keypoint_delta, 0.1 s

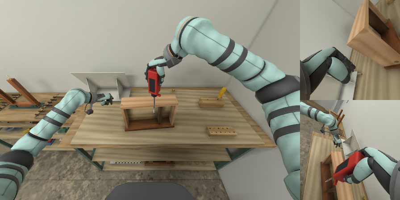R 15 233 357, -8 100 -4, -75 -3 66, 36, tips 3 15 103, 18 62 105, 6 64 106. L -248 465 467, 9 95 29, -74 26 -62, 0, tips 18 -37 68, 15 -40 105, 5 -37 63. Base. Head 0 42. Camera 684, 0 68 73, 100 0 0

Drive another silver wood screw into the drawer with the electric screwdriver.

R451491517487500512508500492t505523495i499488497m499488497 L500500500t500500500i500500500m500500500 B500500500
